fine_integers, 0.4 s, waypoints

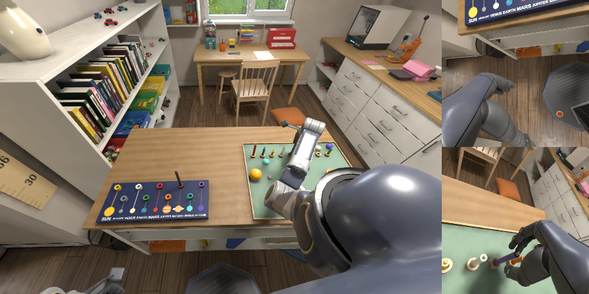R 447 -639 107, 0 0 -100, 58 -81 0, 27, tips 15 26 125, 24 68 125, 6 68 125, -10 40 66, -21 39 59. L 187 213 136, -52 -9 -85, -84 -14 53, 96, tips 15 12 123, 21 -106 124, 4 -106 125, -13 -107 122, -28 -104 102. Base. Head -26 48. Camera 103 -37 729, 60 -30 -74, -45 -90 0
44741,-63866,10662,29883,9566,47,2723,1453,2573,12451,2385,6780,12548,621,6812,12490,-955,3989,6595,-2140,3904,5915,18715,21308,13577,20443,-17200,-4911,9600,1505,1202,12308,2109,-10567,12423,401,-10621,12530,-1254,-10689,12155,-2814,-10437,10222,0,0,0,-4615,8374

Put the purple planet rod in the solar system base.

44759,-63867,10688,29876,9570,41,1090,1463,3495,12454,2389,5768,12555,619,6125,12493,-960,4034,6565,-2118,3906,5850,18721,21303,13576,20435,-17199,-4902,9600,1505,1202,12308,2109,-10567,12423,400,-10621,12530,-1254,-10689,12155,-2814,-10437,10222,0,4,0,-4600,8365
